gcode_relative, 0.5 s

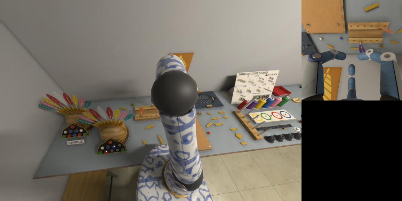R 520 3 1120, 19 -1 -98, 50 86 9, 31, tips 0 -24 133, 20 12 133, -20 12 133. Base. Camera 18 143 1609, 67 -7 -74, -11 -99 0

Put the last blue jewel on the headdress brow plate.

G91 G1 X50.6 Y-57.8 Z-52.3 A-0.1 B8.1 C0.2 S31.3
